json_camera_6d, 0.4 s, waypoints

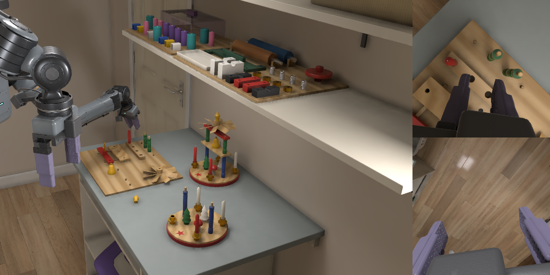R -294 62 962, -4 91 41, -23 39 -89, 94. L -349 -58 2297, 18 68 71, 89 19 -41, 30. Base. Camera 1043, 4 -91 -41
{"right": {"position": [-0.294, 0.062, 0.962], "rotation": [0.974, 0.126, -0.191, -0.225, 0.390, -0.893], "gripper": 0.094}, "left": {"position": [-0.349, -0.058, 2.297], "rotation": [0.419, -0.707, 0.569, 0.889, 0.194, -0.414], "gripper": 0.030}, "base": [0.000, 0.000, 0.000]}

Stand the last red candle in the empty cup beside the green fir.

{"right": {"position": [-0.294, 0.062, 0.962], "rotation": [0.974, 0.126, -0.190, -0.225, 0.390, -0.893], "gripper": 0.094}, "left": {"position": [-0.380, -0.064, 2.350], "rotation": [0.397, -0.721, 0.568, 0.905, 0.205, -0.373], "gripper": 0.030}, "base": [0.000, 0.000, 0.000]}
